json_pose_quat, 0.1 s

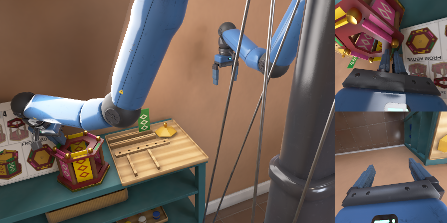R 554 -264 1018, 0 0 -100, 0 100 0, 94. L 500 491 953, 42 -27 -87, 54 84 0, 14. Base. Camera -410 458 1450, 82 -36 -44, -42 -91 -5
{"right": {"position": [0.554, -0.264, 1.018], "rotation": [0.000, 0.000, -1.000, 0.000], "gripper": 0.094}, "left": {"position": [0.500, 0.491, 0.953], "rotation": [0.248, 0.272, 0.927, -0.074], "gripper": 0.014}, "base": [0.000, 0.000, 0.000]}

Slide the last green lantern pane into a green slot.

{"left": {"position": [0.501, 0.491, 0.956]}}
